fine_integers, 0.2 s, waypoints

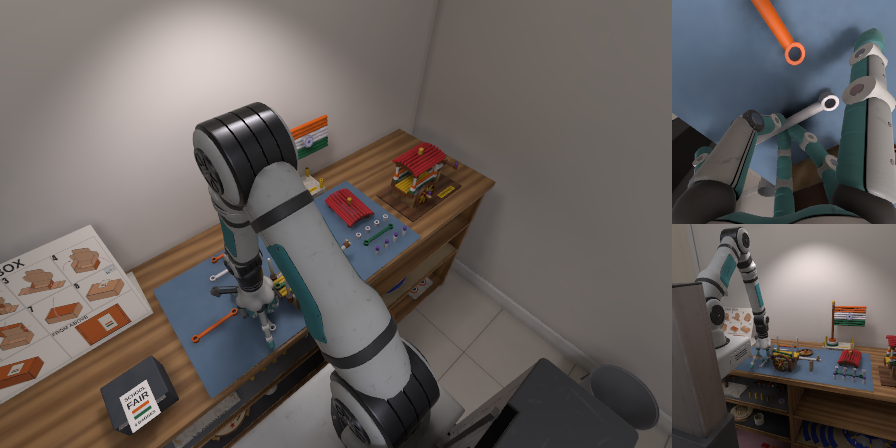R 477 14 29, 0 0 -100, 1 -100 0, 8, tips 0 -11 146, 104 -34 137, 7 11 146, -7 10 147, -104 -34 137. Base. Camera 3 136 887, 51 -43 -74, -65 -76 0
47650,1356,2912,-31394,-126,22,834,0,-1132,14642,10408,-3377,13691,741,1071,14615,-672,1013,14660,-10431,-3376,13674,0,0,0

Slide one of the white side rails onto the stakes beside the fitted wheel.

47647,1641,5330,-31397,-131,30,0,0,-314,14204,10095,-3238,13940,454,589,14319,-244,348,14269,-9990,-3232,13942,1,3,0
